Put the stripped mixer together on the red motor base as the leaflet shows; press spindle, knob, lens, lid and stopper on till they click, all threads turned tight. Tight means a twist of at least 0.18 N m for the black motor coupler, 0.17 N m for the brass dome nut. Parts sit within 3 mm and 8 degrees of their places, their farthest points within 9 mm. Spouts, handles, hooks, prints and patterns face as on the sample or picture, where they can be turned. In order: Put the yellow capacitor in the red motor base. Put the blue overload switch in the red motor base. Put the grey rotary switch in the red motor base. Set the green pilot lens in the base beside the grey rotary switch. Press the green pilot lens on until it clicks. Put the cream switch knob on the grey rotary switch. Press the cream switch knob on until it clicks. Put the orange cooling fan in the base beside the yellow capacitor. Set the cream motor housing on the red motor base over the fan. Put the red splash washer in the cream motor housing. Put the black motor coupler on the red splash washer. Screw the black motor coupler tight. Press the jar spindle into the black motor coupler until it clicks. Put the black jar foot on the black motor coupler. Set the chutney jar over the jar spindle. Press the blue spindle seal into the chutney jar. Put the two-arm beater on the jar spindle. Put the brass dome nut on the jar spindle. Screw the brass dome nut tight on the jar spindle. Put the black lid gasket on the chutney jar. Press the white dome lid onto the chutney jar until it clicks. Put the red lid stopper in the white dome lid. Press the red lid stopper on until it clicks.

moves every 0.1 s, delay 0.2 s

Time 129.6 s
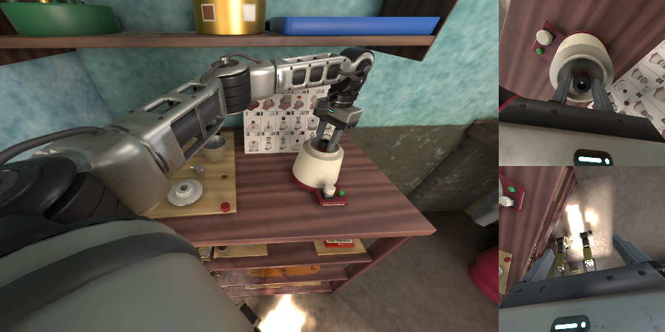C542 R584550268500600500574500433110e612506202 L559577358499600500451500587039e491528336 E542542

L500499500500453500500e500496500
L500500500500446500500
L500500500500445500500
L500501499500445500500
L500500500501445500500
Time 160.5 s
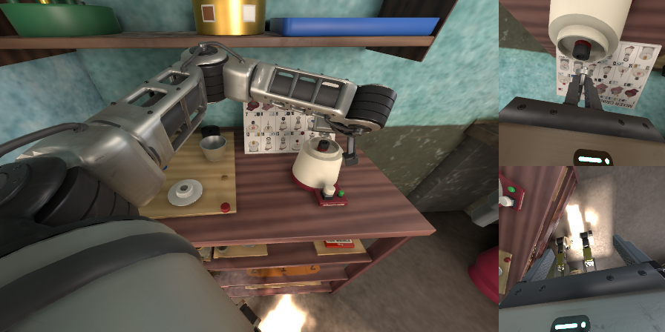C542 R584550268500600500574500433110e612506202 L559564359517558580402500521012e482524339 E542542

hold
hold
hold
L500502499
L500505499
L500508499
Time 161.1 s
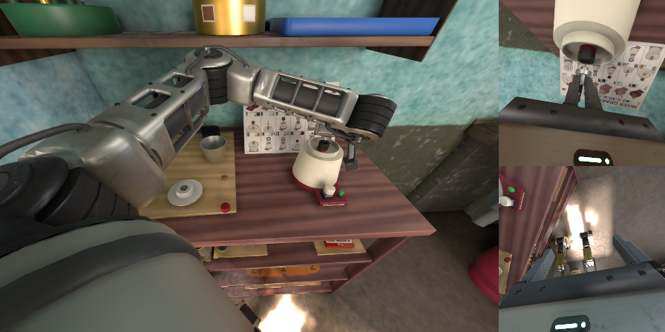C542 R584550268500600500574500433110e612506202 L560566359517557580402500521012e483525339 E542542

L500509500
L500508500
L500505500
hold
L500501500
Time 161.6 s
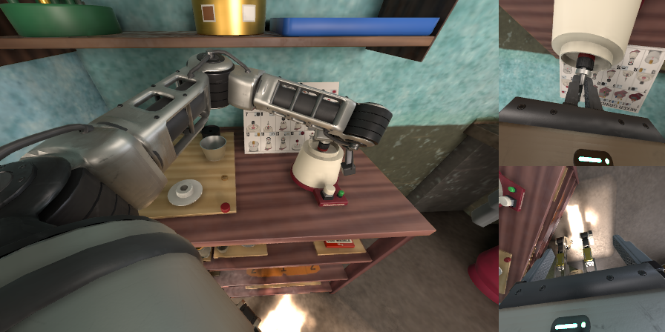C542 R584550268500600500574500433110e612506202 L560570359517558580402500521012e483526339 E542542

L500501500500500500500
hold
L500502500
L500507500
L500514500
L500520500
L500525500
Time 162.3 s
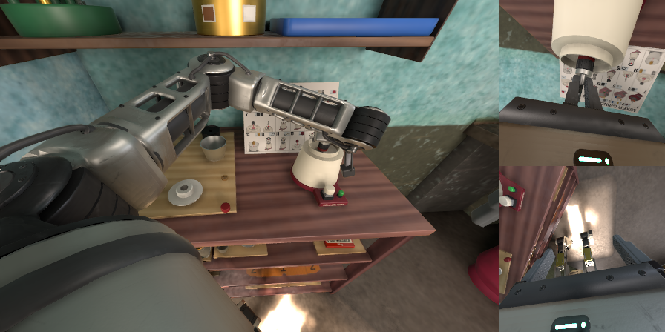C542 R584550268500600500574500433110e613506203 L560570359518556581402501521012e484527339 E542542

L500525500
hold
hold
L500513500
L500504499
L500501499
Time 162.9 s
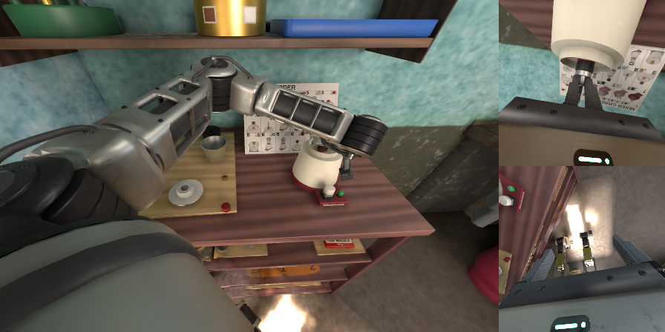C542 R584551268500600500574500433110e613507203 L560571359518553583402501520012e484528339 E542542

L500499499
hold
hold
L500497499
L500495499
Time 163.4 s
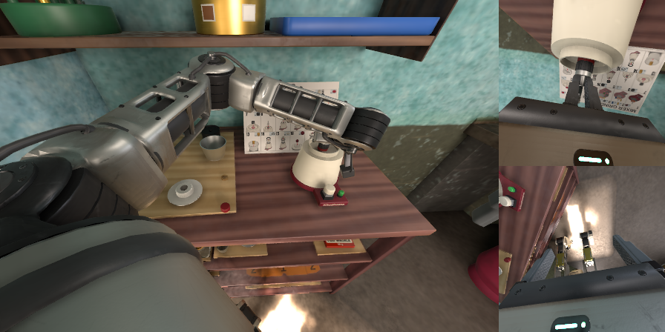C542 R584550268500600500574500433110e612506202 L560570359517557580402500521012e483527339 E542542

L500492500
L500489500
hold
L500490500
L500494499
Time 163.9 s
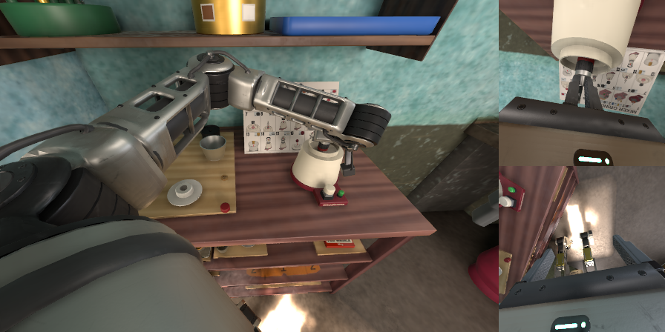C542 R584550268500600500574500433110e612506202 L559570359517559579402499521012e483526338 E542542

L500499499
L500501498
L500501497
L500501496
hold
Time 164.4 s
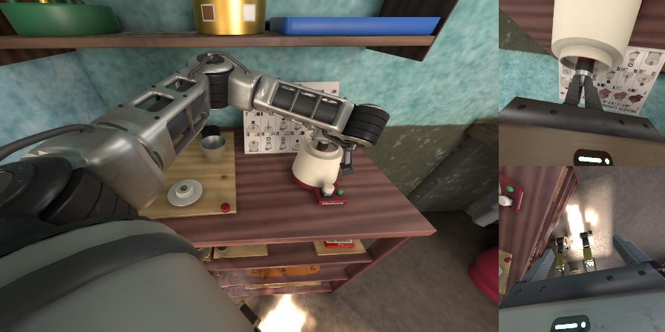C542 R584550268500600500574500433110e612506202 L560570360517558580402500521012e483527338 E542542

hold
L500509495
L500518495
L500527495
L500535495
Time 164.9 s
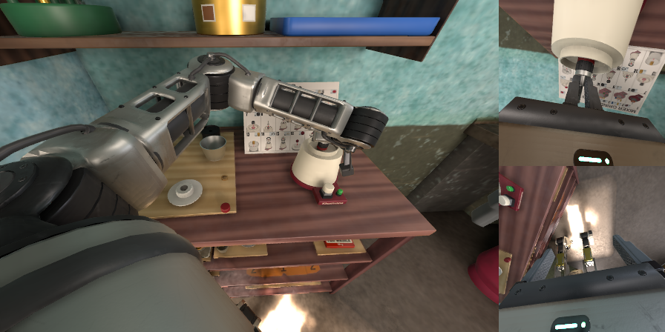C542 R584550268500600500574500433110e613506202 L560571360517555582402501520012e484528339 E542542

L500537494
hold
hold
hold
L500521496
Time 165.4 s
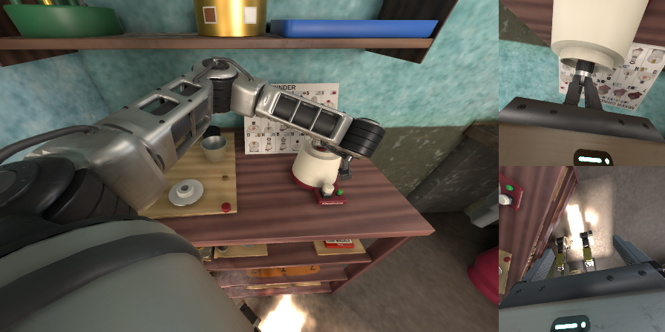C542 R584551268500600500574500433110e613507203 L560571361517550585402502519012e485529339 E542542

L500506498
L500502498
L500500498
hold
hold
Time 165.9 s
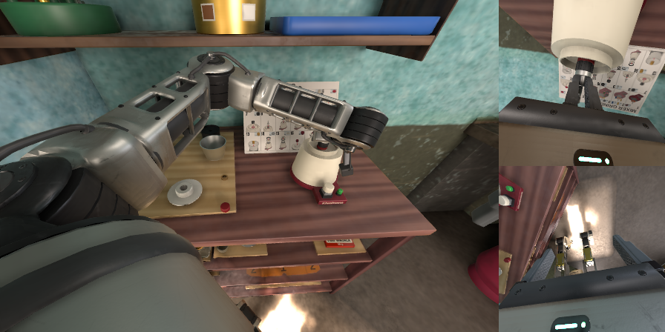C542 R584550268500600500574500433110e612506202 L560570360517557580402500521012e483527339 E542542

hold
hold
L500498498
L500496497
L500492496
L500489495
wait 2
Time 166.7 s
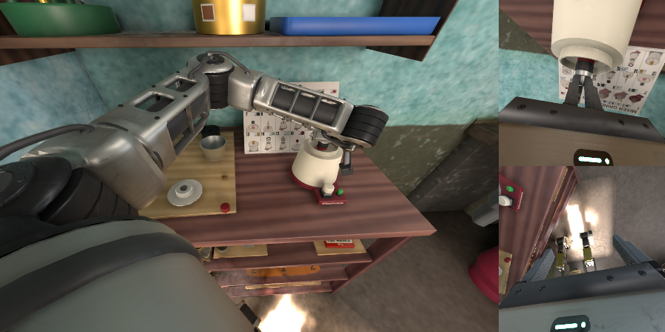C542 R584550268500600500574500433110e612506202 L559570359517558580402500521012e483526338 E542542

L500495499
L500498499
L500500498
L500501497
L500501497
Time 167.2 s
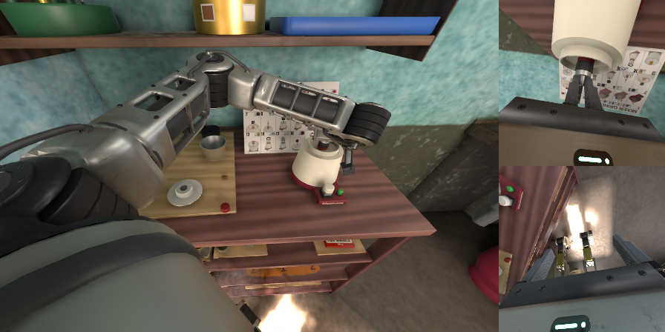C542 R584550268500600500574500433110e612506202 L560570359517558579402500521012e483526338 E542542

hold
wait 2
L500501497
L500501499
L500501499
hold
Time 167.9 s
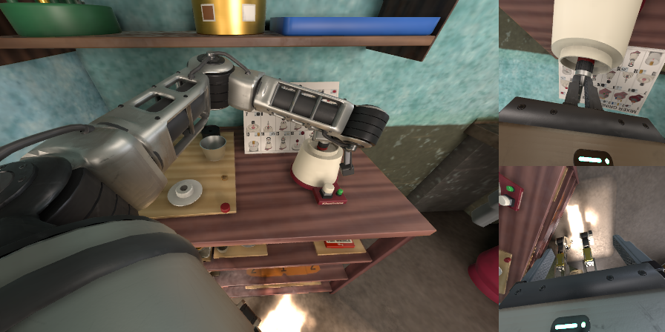C542 R584550268500600500574500433110e612506202 L560570360517558580402500521012e483527338 E542542

hold
L500501499500501500518
hold
L499503499
hold
L499501500
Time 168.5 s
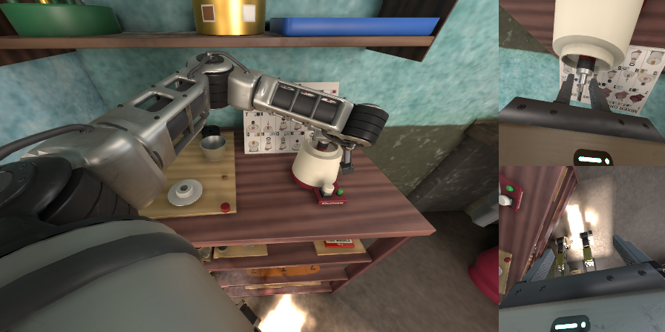C542 R584550268500600500574500433110e612506202 L560570360518557580402501522030e483527339 E542542

L499495500
L499486500
L500476499
L498472499499498500500
L493474500498495500500
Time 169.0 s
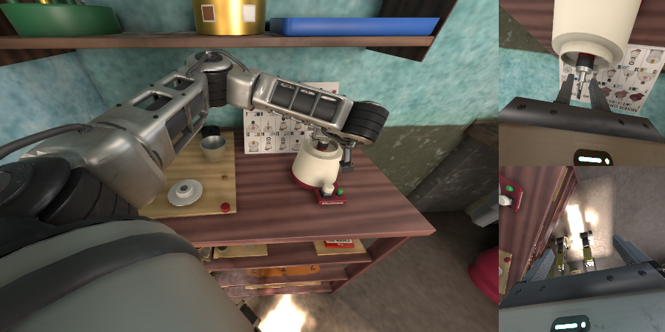C542 R584551268500600500574500433110e612506202 L560566360518558580402500522030e482524339 E542542

L486480500495491501540
L480486500493487501540
L476491500491484501540
L474494500490483500540e496487498
L473496499490483500500e493482497
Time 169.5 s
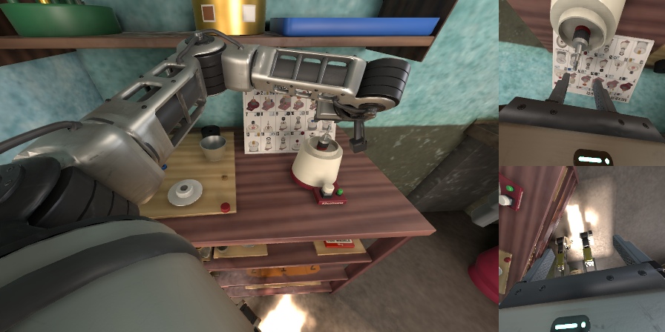C542 R584550268500600500574500433110e612506202 L553555360505564577400501507070e481519338 E542542

L473498498491483499500e491481497
L473500498491483498500e490482497
L474502498491483498500e488483497
L474505498490483497500e487485497
L474507498490483497500e485486497
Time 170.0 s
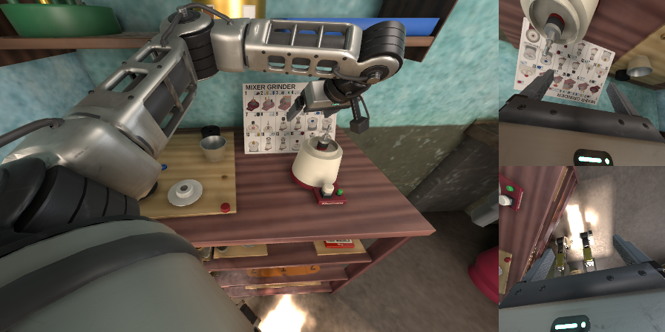C542 R584551268500600500574500433110e612506202 L539554359485577562403501475100e475510337 E542542

L474509498491483496500e485488497
L476510497492483495500e484495500
L477511497492483495500e482503503
L477513498492483495500
L478514498492483494500
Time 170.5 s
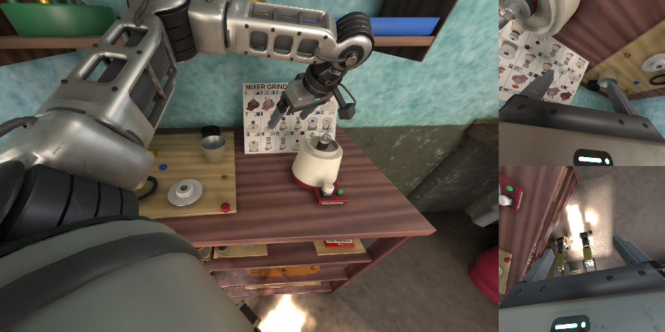C542 R584550268500600500574500433110e612506202 L525558358474587542416501446100e467506336 E542542

L479514498493483493500
L480514498493483493500
L481514498493483493500
L481514499494483492500
L481513499495483492500
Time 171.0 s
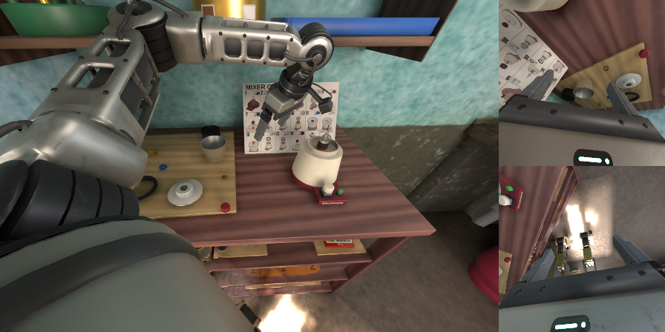C542 R584550268500600500574500433110e612506202 L514566357475594521437501422100e455512339 E542542

L482513499495483492500
L482512500496483492500
L482512501497483491500
L482511501497483491500
L482511501497484491500
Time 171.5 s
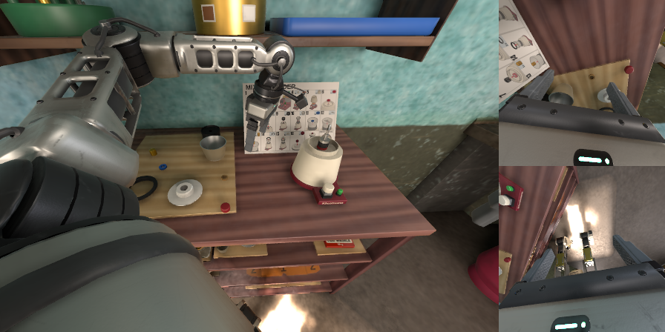C542 R584550268500600500574500433110e612506202 L504573357486599506465501406100e440518337 E542542

L483510502498484490500
L482510503499483490500
L482509504499483491500
L482509506500483491500
L482509507501483490500
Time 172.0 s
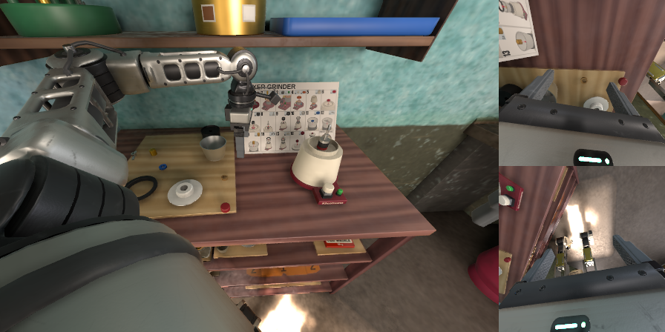C542 R584550268500600500574500433110e612506202 L494579358504600500499500400100e424526332 E542542

L481509508501483490500
L481508510502483491500
L481507512502483491500
L481507514503484491500
L481506517504484491500
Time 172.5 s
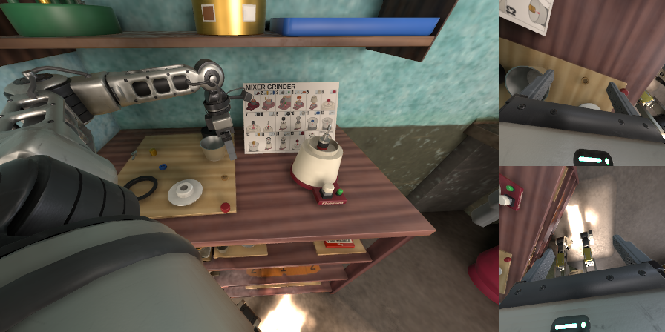C542 R584550268500600500574500433110e612506202 L485583362519598506527501404100e410534322 E542542

L481505520504483491500
L481503523505483492500
L481502527505483492500
L481502531506483492500
L481501536506484493500
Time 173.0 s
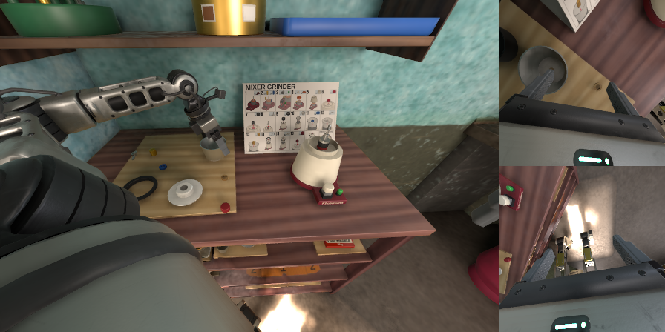C542 R584550268500600500574500433110e612506202 L475585373531593521555500417100e402539314 E542542

L481500542505487495500
L481500547504490496500
L482502550503494498500
L484504552
L487506552
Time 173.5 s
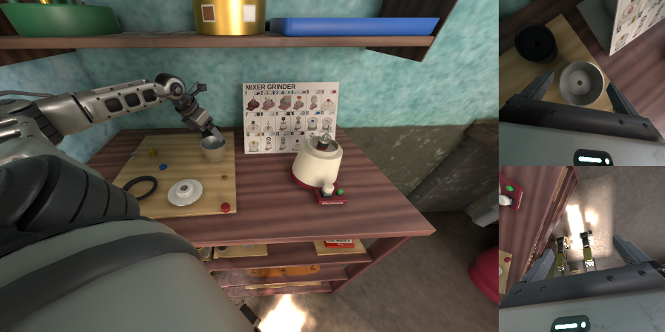C542 R584550268500600500574500433110e612506202 L464586394534587536574500432100e405537317 E542542

L489509550e535487530
L491510541e535490527
L494507529e527495519
L497504516e517498511
L499502506
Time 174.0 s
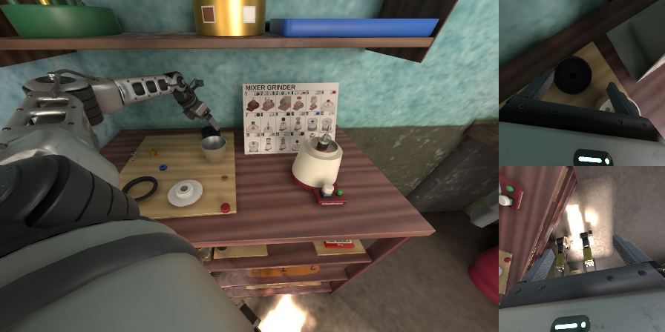C542 R584551268500600500574500433110e612506202 L458590419533587537574500433100e421532331 E542542

hold
hold
hold
L500503500
L500507500
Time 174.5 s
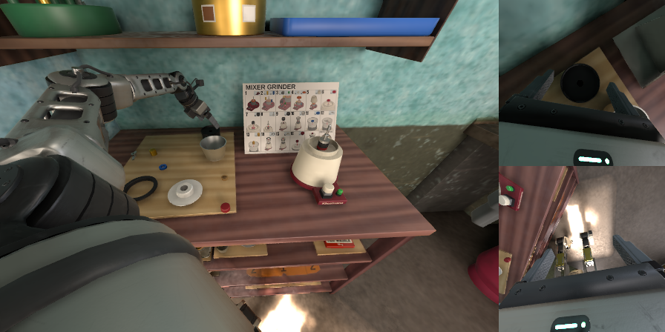C542 R584551268500600500574500433110e612506202 L457591422533586538574500433100e423532332 E542542

L500514499
L501518499499499500500
L501520499
L500519500
L499514500
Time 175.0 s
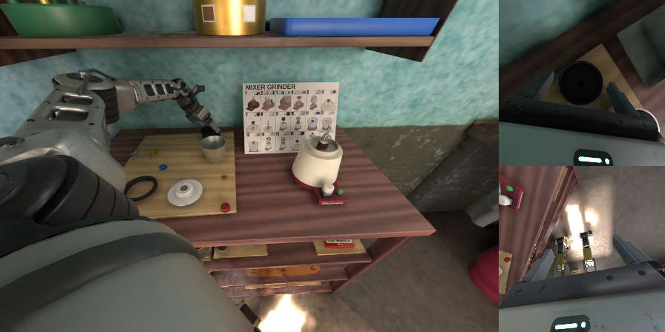C542 R584551268500600500574500433110e612506202 L458598421533587537575500434100e424533333 E542542

L500509500
hold
hold
hold
L500500500500500500460
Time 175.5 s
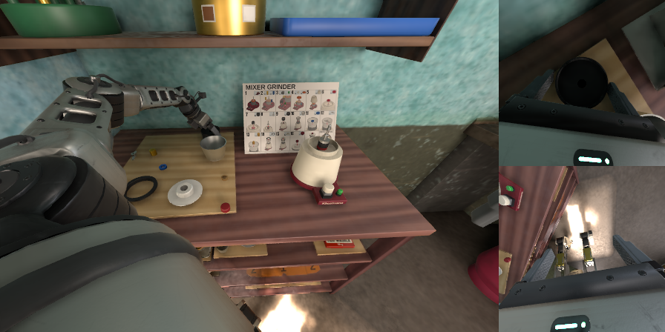C542 R584551268500600500574500433110e612506202 L458602422533587537575500434100e425535333 E542542

L500500500500500500460
L500500500500500500460
hold
hold
hold
L500500500500500500460
L500500500500500500490
L500500500500500500490
L500500500500500500490
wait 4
L500495499
L502487498500501500500
L508475493500502500500
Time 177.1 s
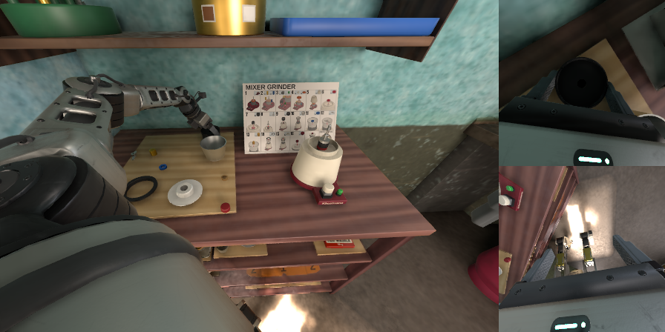C542 R584551268500600500574500433110e612506202 L458602421533587537575500434086e425535333 E542542

L514465487500502500500
L521463479500503499500
L526469473500505499500
L530481465500506500500
L532491459500507500500
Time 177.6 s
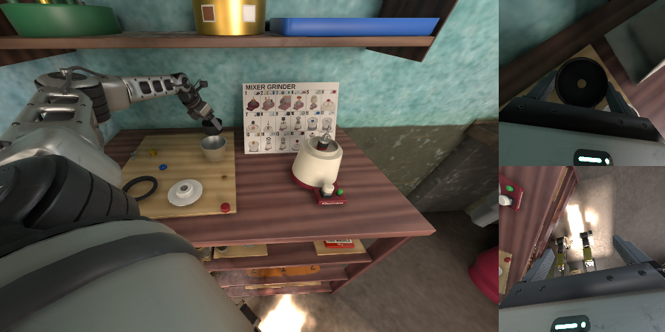C542 R584551268500600500574500433110e612506202 L465587415535586536572500431086e417532328 E542542

L532497455500507500500
L532499453499507500500
L531497452499507500500
L531494453499507499500
L530487454500507499500
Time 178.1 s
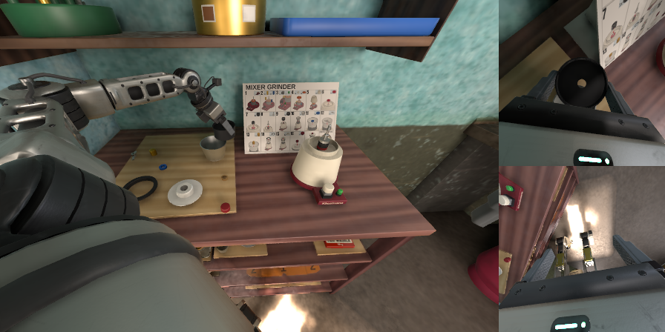C542 R584551268500600500574500433110e612506202 L481583392539587532563500422086e410534322 E542542

L531481456500507500500
L532476459499507500500
L534475462499507500500
L537474466500506500500
L540473469500506500500e523480517
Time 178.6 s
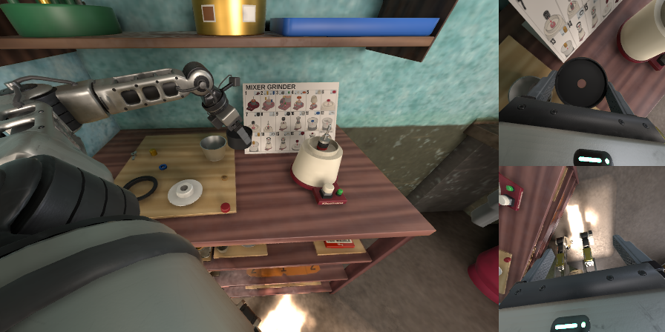C542 R584551268500600500574500433110e612506202 L498574368542587526553500415086e411533323 E542542

L544473475500507500500e528473519
L546473481500507500500
L548475488499507500500
L550475494500506499500
L551477499500506499500
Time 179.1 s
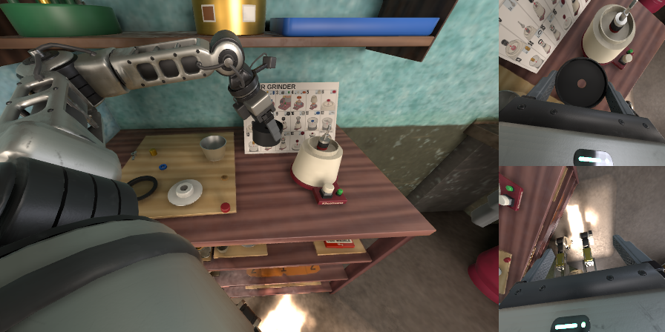C542 R584550268500600500574500433110e612506202 L523559354545587521541500409086e427520333 E542542

L552478503500506500500
L552483508500505500500e550481507
L551490511500505499500e549486504
L544499511501504499500
L534505510501503499500
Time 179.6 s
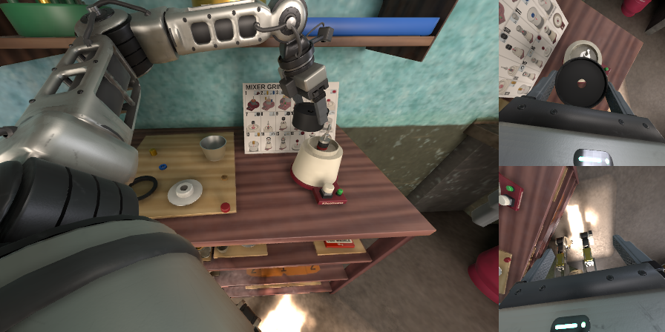C542 R584550268500600500574500433110e612506202 L548549356547587516533500406086e454510338 E542542

L520508507
L508507503
L501504501
L500501500500501500500
hold
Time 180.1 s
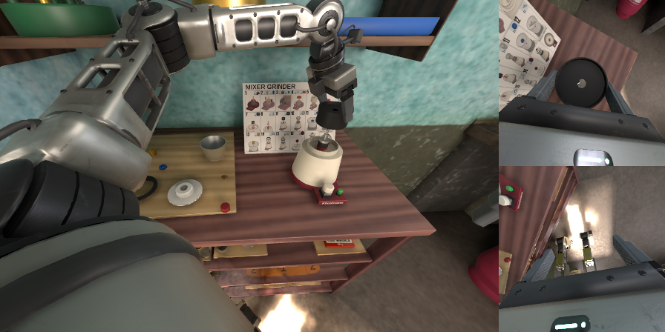C542 R584550268500600500574500433110e612506202 L561552359548586515529500404086e463510338 E542542

hold
L500505501500499500500
L500511502
L500518502
L500522501
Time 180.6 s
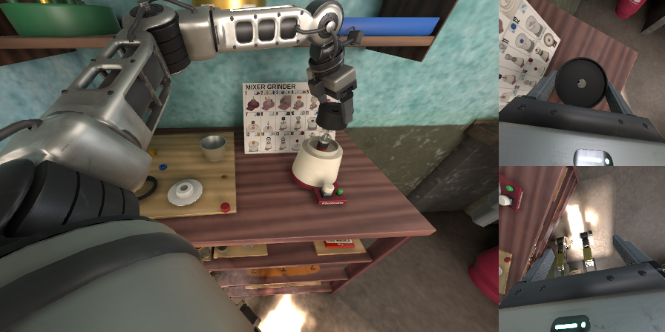C542 R584550268500600500574500433110e612506202 L561553359548586515529500404086e463511339 E542542

L500525500
L500525500
L500524500
L500522500
L499518501
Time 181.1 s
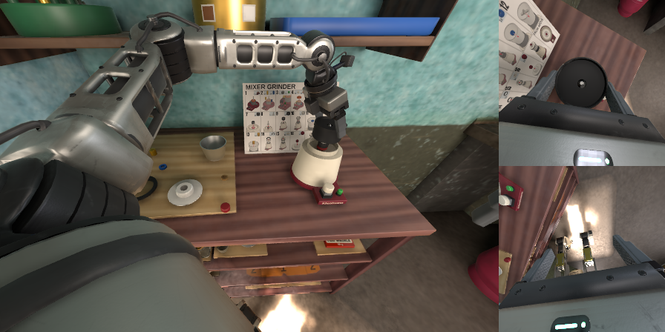C542 R584550268500600500574500433110e612506202 L561566360548586515529500404086e463516340 E542542

L500513500
L500509500
L500505500
L500502500
hold
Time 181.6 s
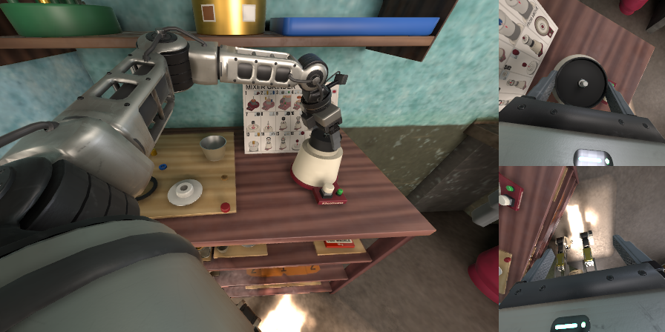C542 R584550268500600500574500433110e612506202 L561573360548586515529500404086e463519341 E542542

hold
L500502500500500501513
hold
L500500500
hold
L500497500
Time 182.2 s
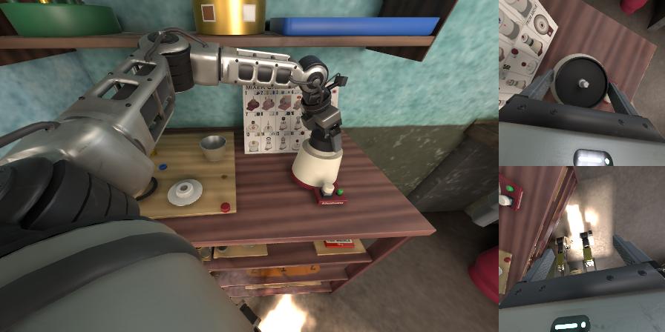C542 R584550268500600500574500433110e612506202 L561574360547587515529500404099e464519341 E542542

L500493500
L500485500
L500475500e499487497
L498468501500500500460
L493465502501499500460
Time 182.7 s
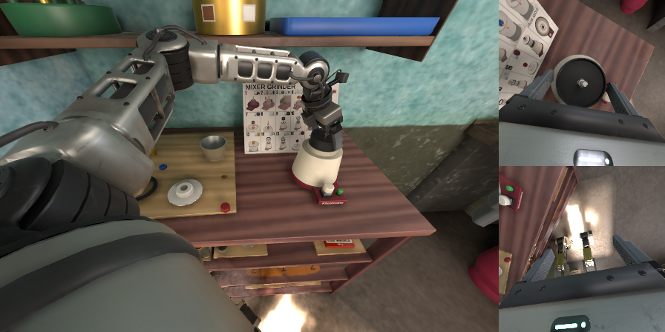C542 R584550268500600500574500433110e612506202 L561568360548587515529500404099e463516340 E542542

L482473504501498500460
L469488506502497501467
L459504508502497501500
L453514509503496501500
L451519510503496502500
